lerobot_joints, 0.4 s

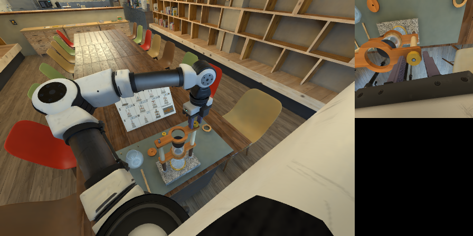R joints -16 109 78 121 68 90 -112, 499 -295 1064, 0 0 -100, 9 -100 0, 39. Torso joints 672. Base. Head -32 46. Camera 239 -43 1464, 59 -37 -72, -53 -85 0
{"j1.pos": -15.7, "j2.pos": 108.9, "j3.pos": 78.4, "j4.pos": 121.2, "j5.pos": 67.8, "j6.pos": 89.5, "j7.pos": -112.5, "grip.pos": 36, "t1.pos": 672.1, "forward.pos": 0.0, "left.pos": 0.0, "turn_left.pos": 0.0, "pan.pos": -31.9, "tilt.pos": 46.2}

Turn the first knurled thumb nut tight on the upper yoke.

{"j1.pos": -15.8, "j2.pos": 109.3, "j3.pos": 78.6, "j4.pos": 121.2, "j5.pos": 67.6, "j6.pos": 89.4, "j7.pos": -141.2, "grip.pos": 36, "t1.pos": 672.3, "forward.pos": -0.1, "left.pos": 0.0, "turn_left.pos": 0.0, "pan.pos": -31.9, "tilt.pos": 46.2}
